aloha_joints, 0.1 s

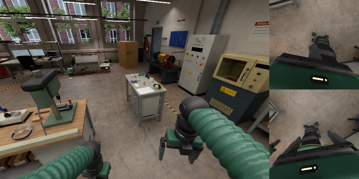R joints 7 -7 16 101 2 86 9, 363 -136 1368, 0 0 -100, 0 -100 0, 110. L joints -2 -8 -2 138 0 50 1, 315 195 1183, 0 0 -100, 0 -100 0, 0. Torso joints 802. Base. Head 6 29. Camera 121 9 1816, 87 9 -48, 10 -99 0
[-0.036, -0.140, -0.027, 2.400, -0.005, 0.877, 0.010, 0.00, 0.119, -0.127, 0.283, 1.756, 0.036, 1.509, 0.160, 1.00, 0.802, 0.000, 0.000, 0.000, 0.104, 0.506]

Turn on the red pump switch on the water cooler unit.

[-0.036, -0.136, -0.028, 2.398, -0.005, 0.877, 0.010, 0.00, 0.119, -0.124, 0.284, 1.754, 0.036, 1.509, 0.161, 1.00, 0.802, 0.058, 0.001, 0.026, 0.102, 0.508]
